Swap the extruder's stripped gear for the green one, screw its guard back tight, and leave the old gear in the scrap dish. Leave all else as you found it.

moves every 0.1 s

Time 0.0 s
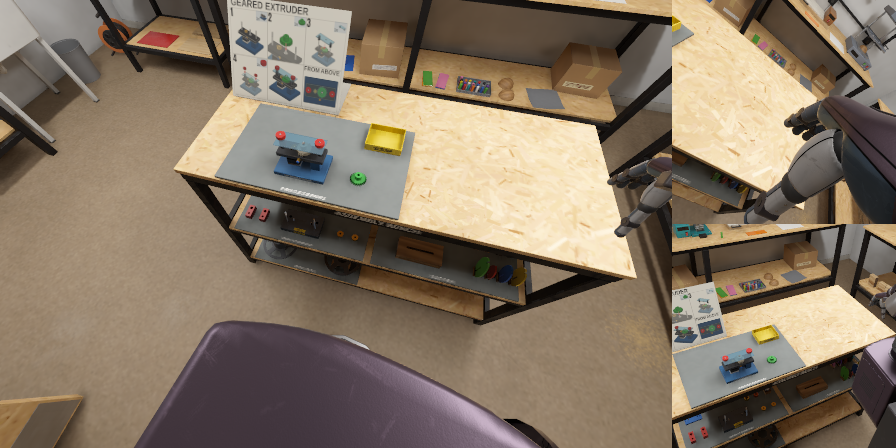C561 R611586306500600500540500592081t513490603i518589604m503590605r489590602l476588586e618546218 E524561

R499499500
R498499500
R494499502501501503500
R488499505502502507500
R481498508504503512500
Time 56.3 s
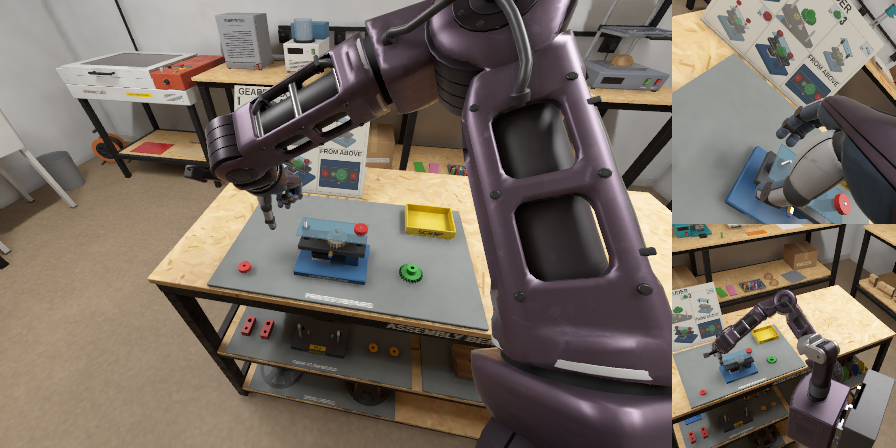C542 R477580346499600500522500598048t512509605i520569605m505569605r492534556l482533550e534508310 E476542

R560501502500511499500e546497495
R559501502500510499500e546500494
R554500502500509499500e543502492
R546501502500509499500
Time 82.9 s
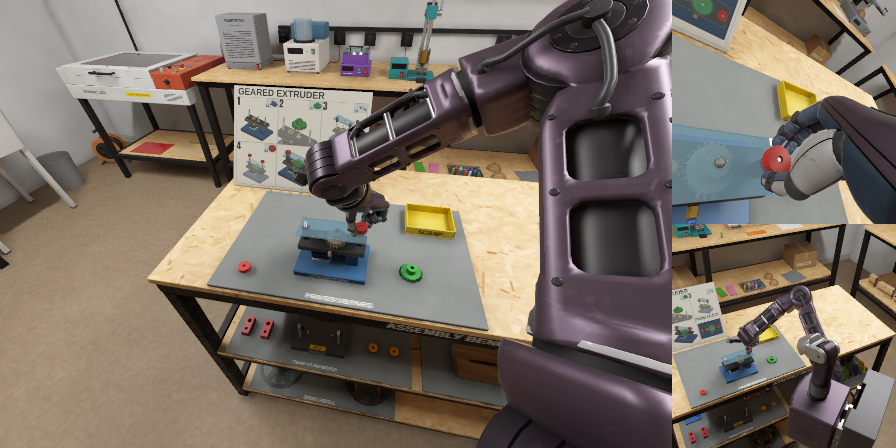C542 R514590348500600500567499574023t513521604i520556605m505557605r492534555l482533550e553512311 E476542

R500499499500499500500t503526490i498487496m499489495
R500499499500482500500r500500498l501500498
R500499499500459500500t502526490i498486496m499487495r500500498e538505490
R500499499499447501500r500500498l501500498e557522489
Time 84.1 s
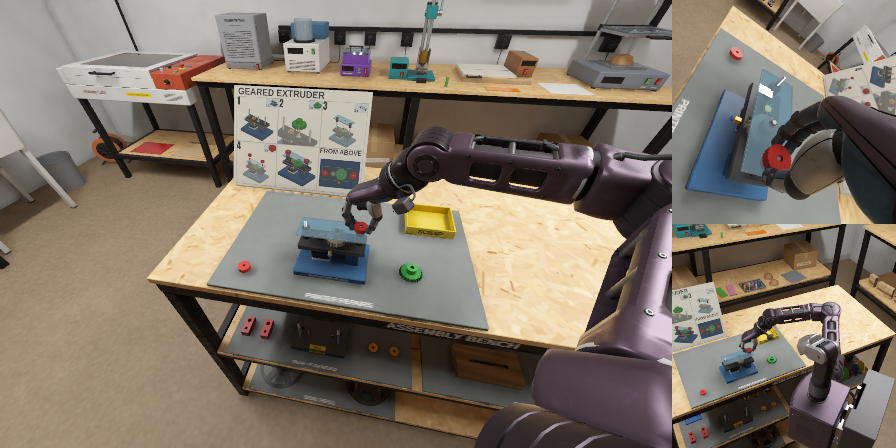C542 R514590348501600500410501543021t513523604i520556605m505557605r492535548l482534544e590542303 E476542

R499500500499449500500
R499499500499445501500t499519494i498490497m499490496r499501499
R499499500499444501500t500520493i498489497
R499499500499448501500t500515495i499491498m500492497e463497525
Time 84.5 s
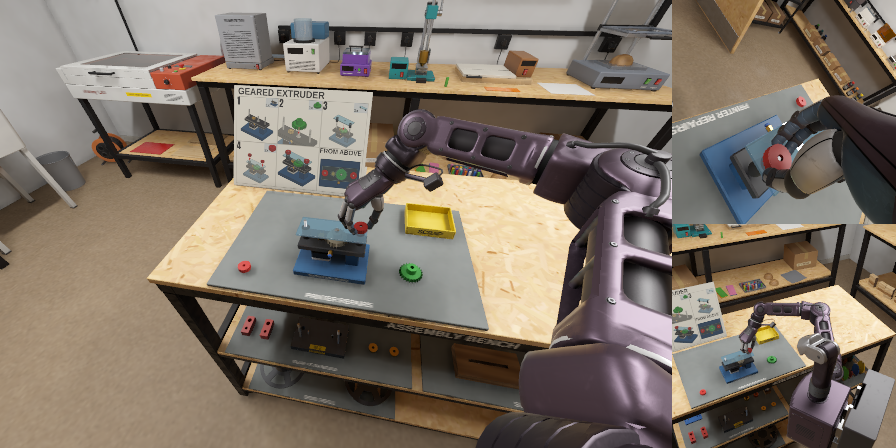C542 R514590348500600500406500466021t513523604i520556605m505557605r491536547l482535543e580544312 E476542

R498499499499466500500t500505499i500497499m501497499r501500500
R498499499500491500500t500498500i500501500m501501500e491493504
R499499499500521500500t499497500i500503500m500503500
R500499499500545499500t499496500i500504500m500505500
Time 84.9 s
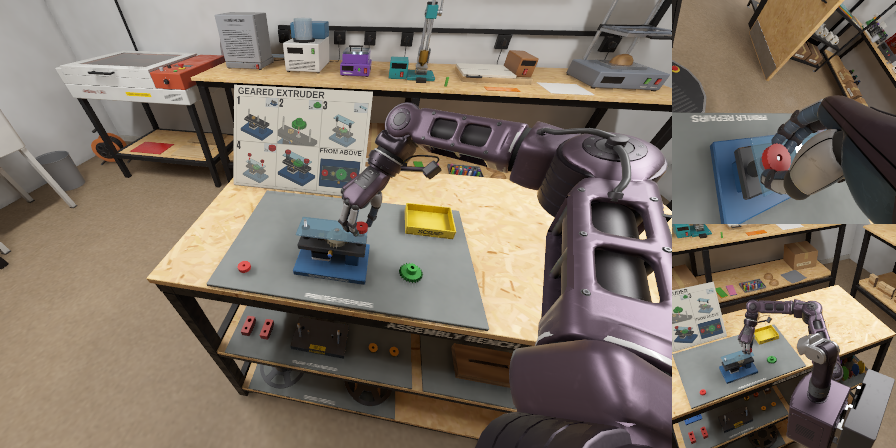C542 R514590349500600500413500451025t514521604i521558605m506558605r492536547l482535543e577542313 E476542

R500499498500555499500
R499499498500556500500m500502500e530497475
R498499498500551501500t500498500r500499501l500500501
R498499498500547501500t500499500r499500503l500499503
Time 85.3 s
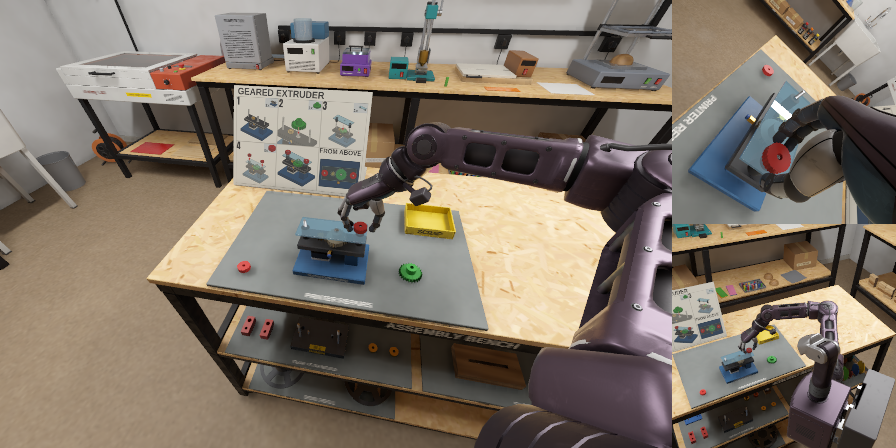C542 R514590349501600500404501529031t513518604i521561605m506562605r492535547l482535543e589541304 E476542

R499500498500545500500i499500500r499499503e507505494
R499499499500546500500i499501500r499499506l500498504e501510501
R499499500501548500500l500500503
R498500500501552500500
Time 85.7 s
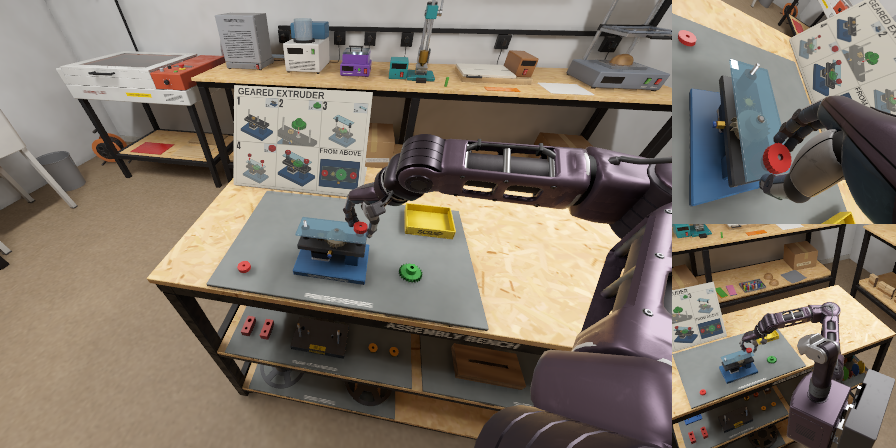C542 R514590348500600499446501584032t513517604i520561605m506562605r491534553l482533547e589542304 E476542

R498500500500554500500r500500502l501500501e472478519
R498500500500555500500l500500501e458461520
R498499500500556499500r500500501e443444516
R500499500500557498500l500500501e432438508
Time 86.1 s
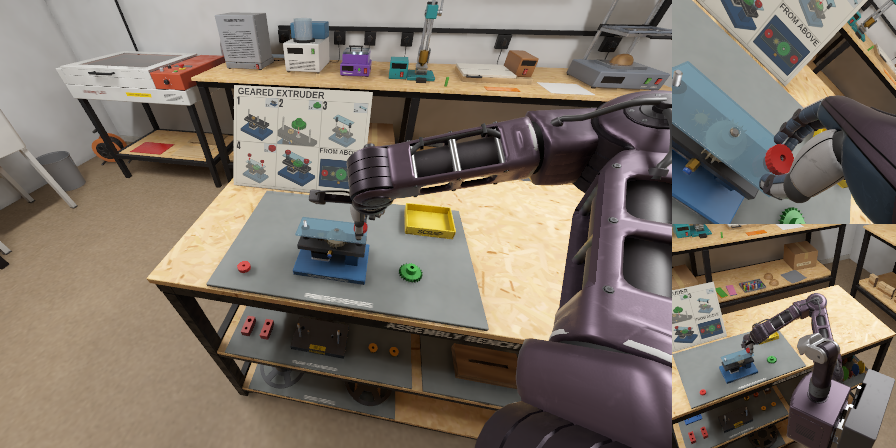C542 R513591348499600499524501597032t513517604i520562605m506562605r491534555l482534549e572527311 E476542

R501498500501552498500t500505500i500496500m500496500l501499501e434449501
R501497500501532499500l501499501e458471498
R501498500500512499500i500496500m500496500
Rt500499500i500501500m499500500e494495498
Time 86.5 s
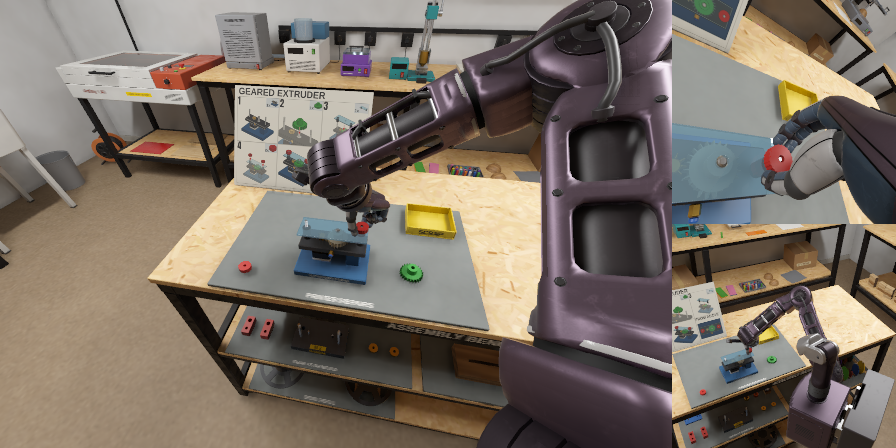C542 R514590348500600500568500574025t513521604i520558605m506559605r491534555l482533550e554513312 E476542

Rt500508498i500497499m500497499r500500499
Rt501519494i499492498m499492497r500500497l500500498
Rt502528490i499487497m500488496l501500498
R500499499500494500500
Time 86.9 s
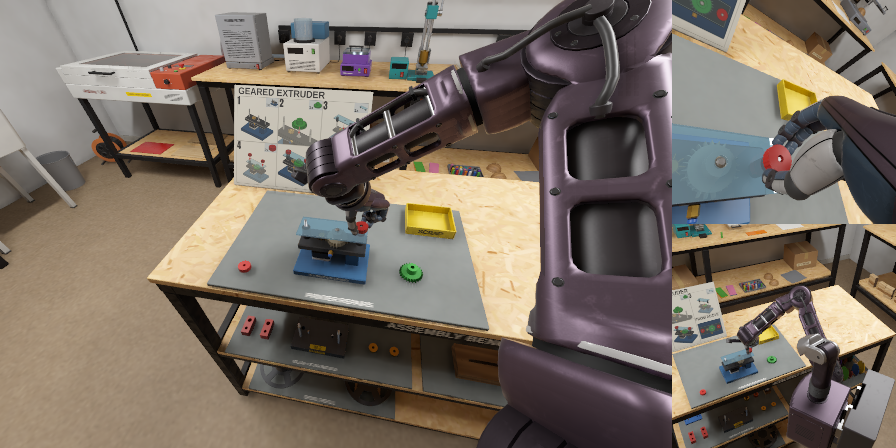C542 R514590348500600500568500573021t513522604i520556605m505556604r491534553l482533548e553512311 E476542

R500499499500474500500t503526490i498488496m500488495r500500498l501500498
R500499500500455500500i498488496r500500498
R500499499500446501500t503526490r500500498l500500498e561529490
R499499499500443501500m500489496r500500498l500500498e569553490
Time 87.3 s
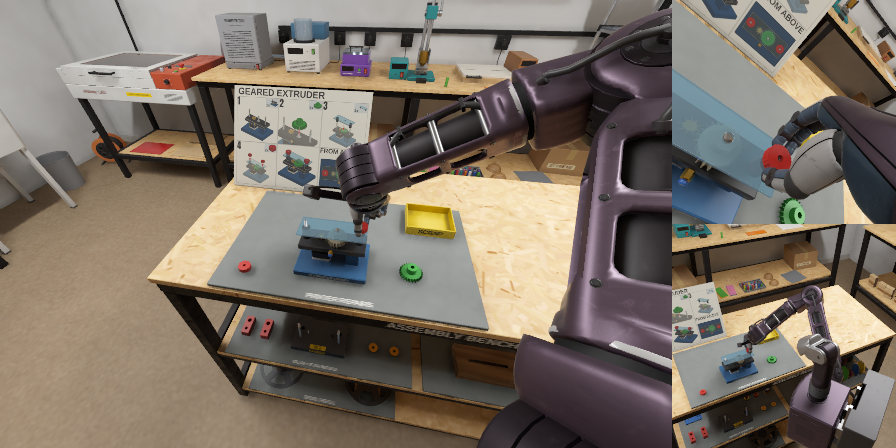C542 R514590348500600499517501599020t514523604i520556605m505556604r492534551l483533546e570518308 E476542

R499499499500443500500e560563488
R499499499501445500500t501525491i498489497r500500498l500501498e545553485
R500499499501449501500
R499499500500452501500t500523492i499490497m499490496r500501498
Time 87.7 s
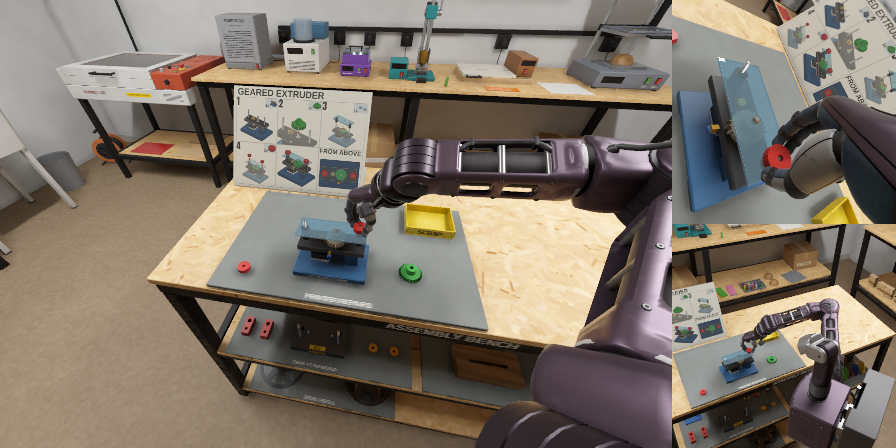C542 R514590348501600500440501580021t514523604i519556605m506556605r492534549l482534544e589539303 E476542

R499499500500453501500t500521493l500501499e506516498
R499499500500453501500t499520493i499490497m499491497
R499500500500451500500t499519494r500501499
R499500500500448500500i498491498m500492497l500501499
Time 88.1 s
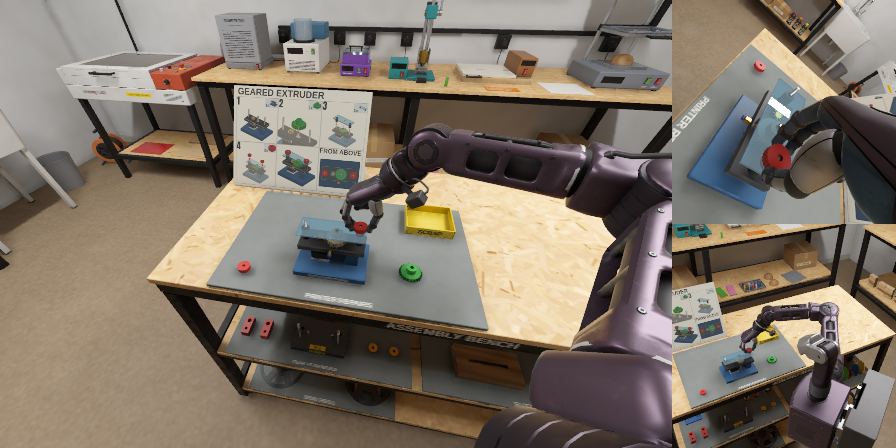C542 R514590348501600500402501521021t514523604i520556605m504556605r492535548l482535543e588543305 E476542

R499499500500445500500m500491497r500501499
R499499500500444500500
R498500499500452500500t499512497i499493498m500494498e465493522
R498500499499473500500t500502500i500498500m500499500
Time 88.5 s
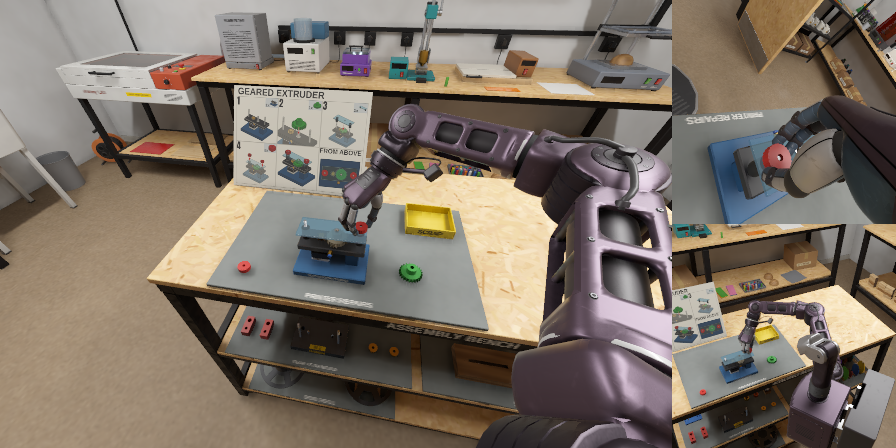C542 R514590348499600500416499446021t514523604i520557605m504556605r492535547l482535542e575543314 E476542

R499499499500500499500t500498500i500502500m500502500
R499500499500529499500t500497500i500504500m500504500e521496486
R500500499500549499500t499496500i500504500m500504500
R500499498500555499500m500502500
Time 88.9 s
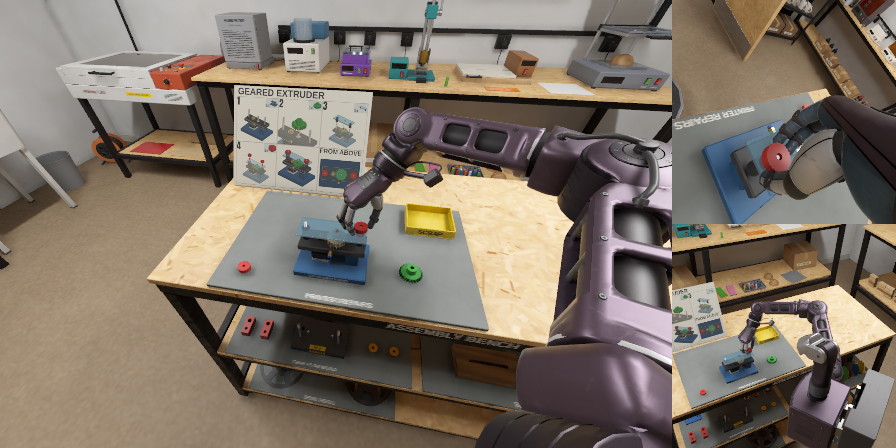C542 R514590349500600500403500476028t514520605i520560605m504560605r492535547l482535542e581542310 E476542

R499499498500555500500t499497500i500501500m500501500r500500501l500498502
R498499498500551501500m501501500r500499505l500499502
R498499498501545501500r500499504l500499504
R499499498500545500500t499500500l500499503e506504495
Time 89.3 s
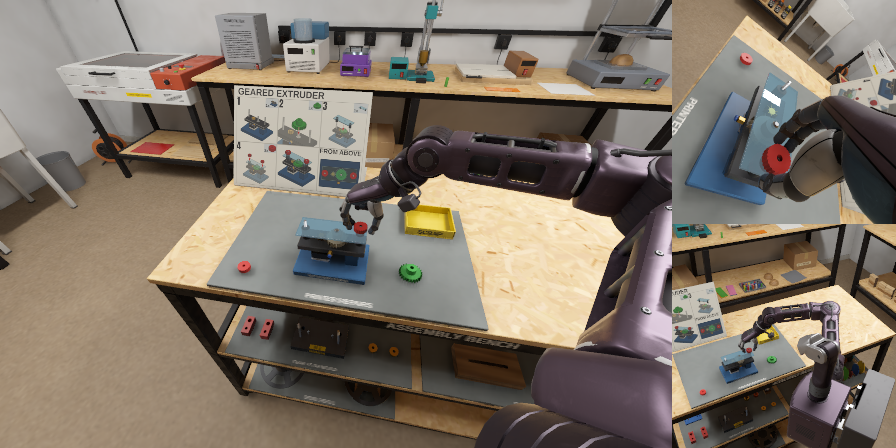C542 R514590348500600500413500549032t513517605i520561605m505561605r492535550l481534545e590541303 E476542

R499499499500547500500r500498503l501498503e498507503
R499500500500549500500l501499503
R498500500500552500500r500499503l501499502e479487516
R498500500500555500500e468473520
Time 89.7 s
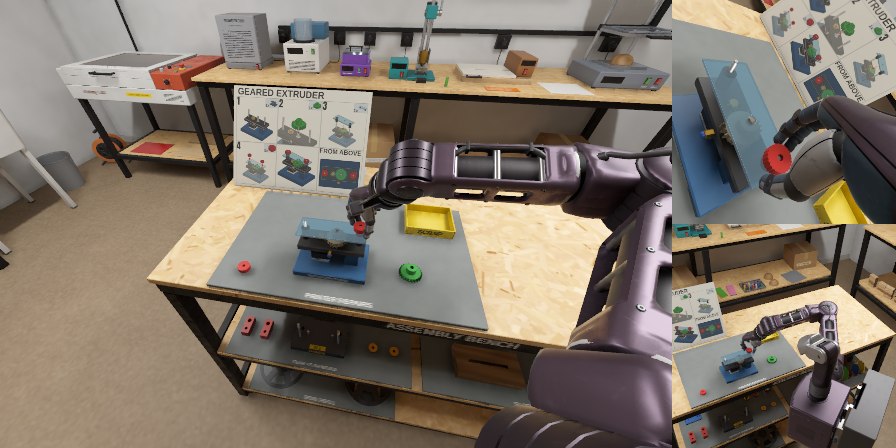C542 R514590348499600499469501595032t513517605i520561605m505561605r492533553l482532548e586540306 E476542

R498500500500556499500l500500501e453457520
R499499499500555498500r500501501e439443514
R501498500500557498500e430439506
R501497500501548498500t500506500i500495500m500495500r500501501l500500501e439454500
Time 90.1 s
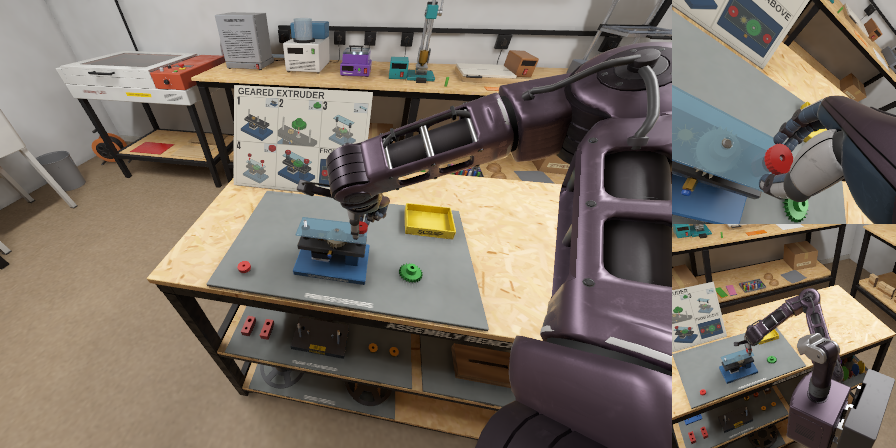C542 R513590348499600499550501587032t513517605i520561605m505561605r492533555l482532549e562518312 E476542

R500498500501525499500e465477497
Ri500495500m500495500
R502499499500501499500t500503499i500499499m500499499
Rt501513496i499495498m500496498r500500498l500501499
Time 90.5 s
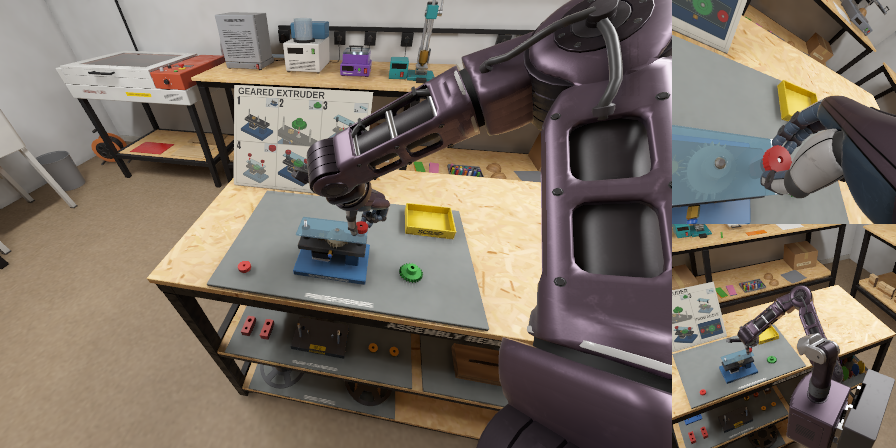C542 R514590348500600500568500574024t513520605i520557605m505557605r492534555l482532550e553512311 E476542

Rt502524491i499491497m499491496l501500498
Rt502528489i499488496m499489495r500500497
R500499499500489500500t501524491i499489497m500490496l501500498
R500499500500467500500t501523492r500500498l501500498e528501492
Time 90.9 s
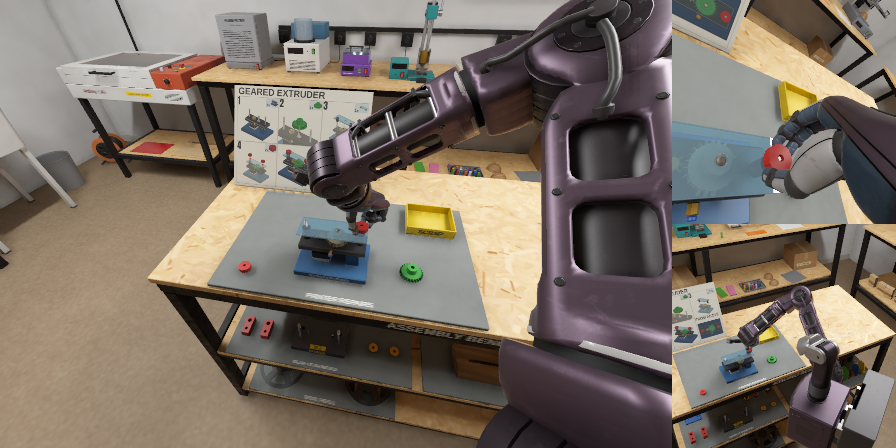C542 R514590348500600500563500578020t514523604i520556605m504556604r492534553l483533548e555512311 E476542

R500499500500450500500t501522493m500490497r500500498e549512489
R499499499500445500500t501522492i498491497m500491497r500500498l500500498e565538491
R499499499500443501500t501521493i498491498r500500498l500500498e569558489
R499499500500444501500r499500498l500500498e558562486
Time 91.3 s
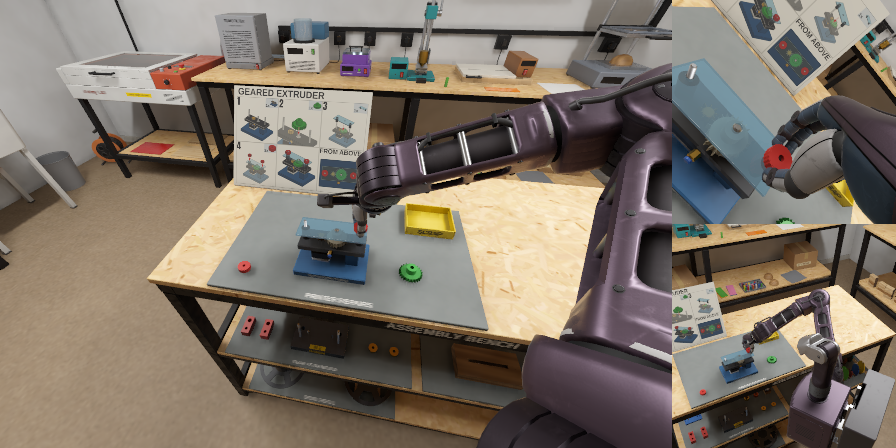C542 R513590348500600499489501599021t513523604i520556605m505557604r492534550l483533546e579527307 E476542

R500499500501446500500t501520493r499500498
R500499500501449500500
R499499500500453501500e513520493
R499498500500454501500t499520493r500501499l500501499
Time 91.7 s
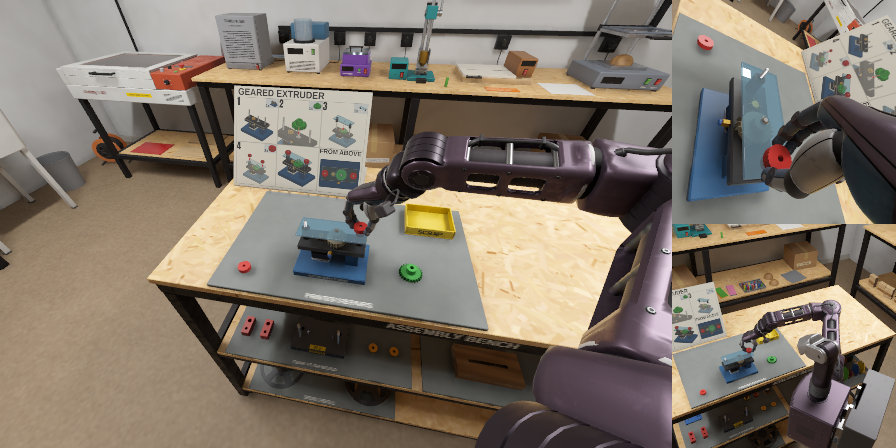C542 R514590348501600500423501564021t514523604i520556605m505557604r491534549l482533544e590541302 E476542

R500498500500453501500
R499498500500451500500
R499498500500447500500
R499498499500448501500
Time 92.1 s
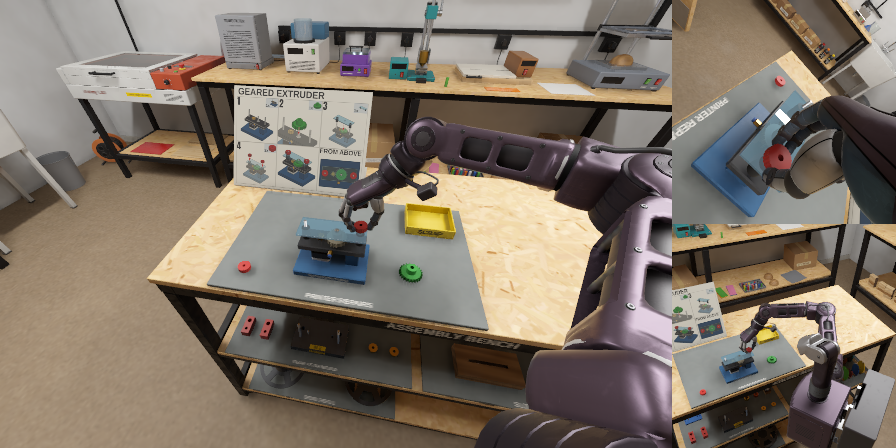C542 R514590349500600500400501495021t513523604i520557605m505557605r492534548l482534544e585543308 E476542

R498498499499453501500
R498498499499459500500e469493519
R498499499500473499500
R498498499500490499500
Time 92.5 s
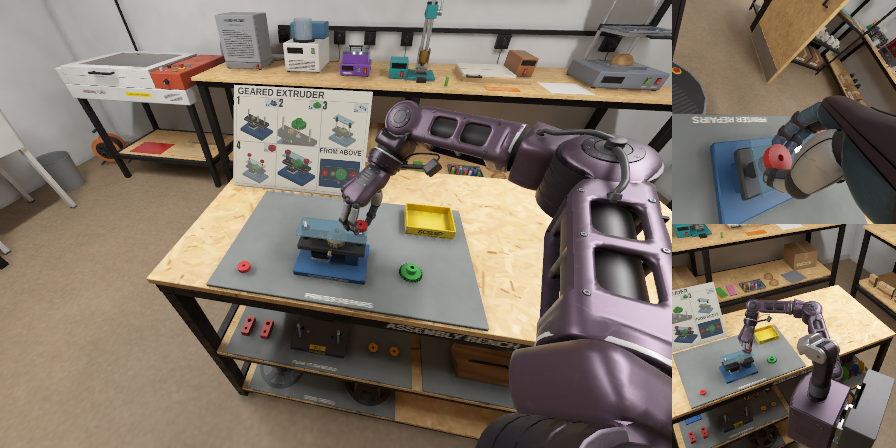C542 R514589348499600500419499441021t512523604i520557605m505557605r492534548l482534544e574542315 E476542

hold
hold
Rt501519494r500501499l500501499
hold
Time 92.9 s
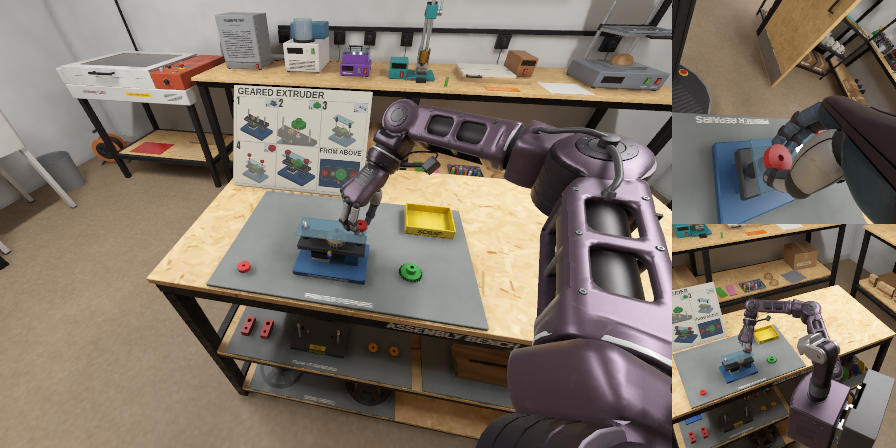C542 R514589348499600500420499440021t512523604i520556605m505557605r492535548l482534543e573542315 E476542

R499496499500501500500t501518494e500495499
R499488499500503500500m500491497r500501499e502491497
R497481499500510500500t501517495i499492498e506489494
R492480498500523499500e512489490
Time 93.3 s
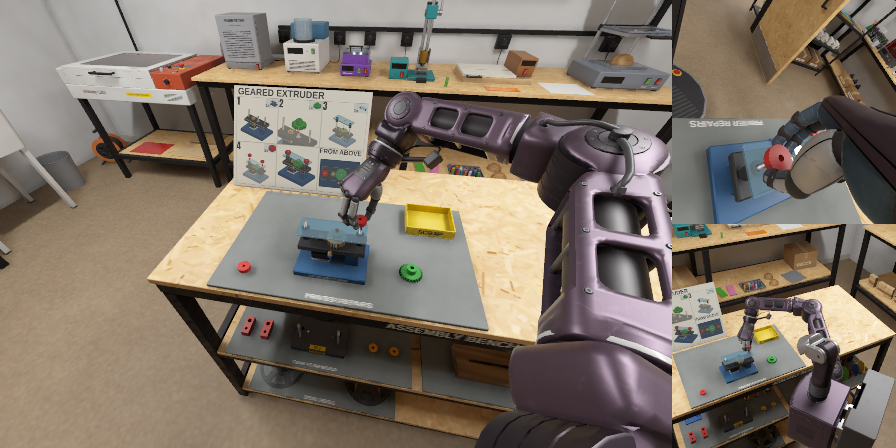C542 R513585348499600499416499446021t512523604i520556605m506557605r492536547l482535543e574539314 E476542

R483483497500533499500e515489487
R471492495501536500500m499491497
R460499495501536500500
R451502494500539500500
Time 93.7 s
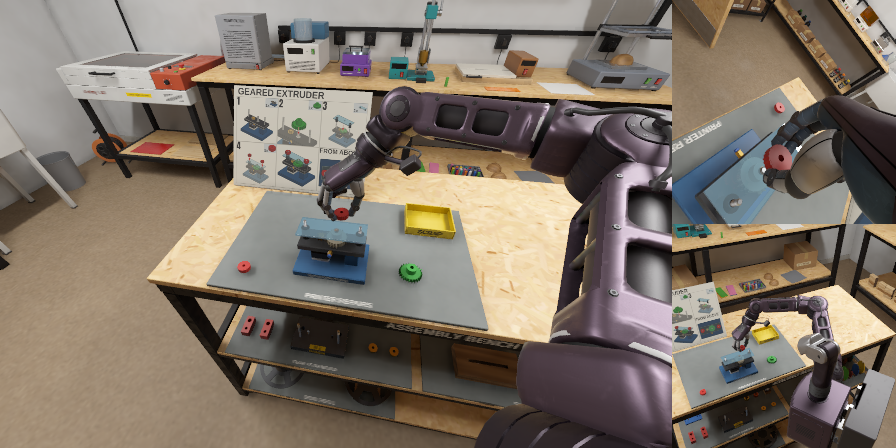C542 R502581347501600500400501495021t512523604i520556605m505557605r492536547l482535543e576533311 E476542

R449502494500540501500t502516495e473466502
R453501494501537501500
R457501494501534501500
R460502494501532501500e448461496
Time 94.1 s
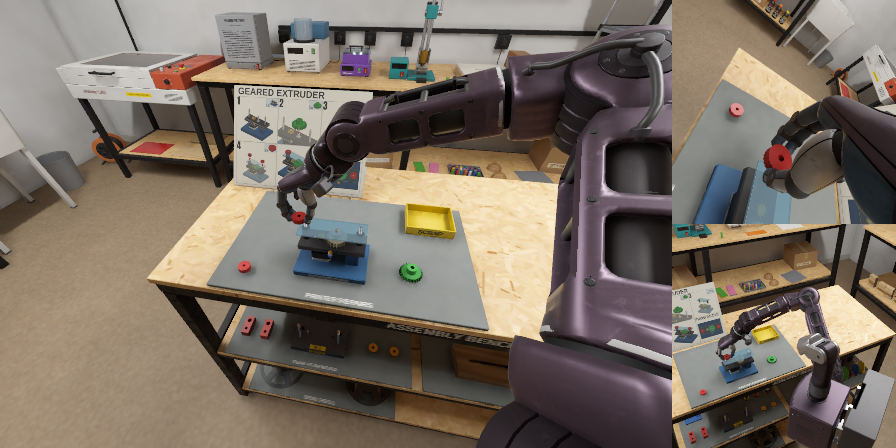C542 R482581345500600500413500549021t512523604i520556605m505557605r492536547l482535543e561516311 E476542

R461502494501532500500e450478501
R461504495500534500500e452496508
R465513497501537500500e454513514
R471523497501541500500e452525517
